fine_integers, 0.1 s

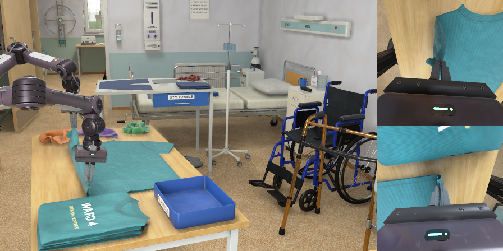R 471 -246 914, -15 0 -99, -99 0 15, 4. L 472 270 989, 0 0 -100, 100 0 0, 4. Base. Camera 321 -1737 1530, 34 90 -27, 94 -35 0
47097,-24558,91431,21452,-21459,-1610,426,47167,27027,98899,-22163,-22204,3,398,0,0,0

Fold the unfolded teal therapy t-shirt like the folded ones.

48227,-24545,91451,21237,-21248,-1964,182,49835,27021,98714,-22171,-22217,-29,0,6,2,2
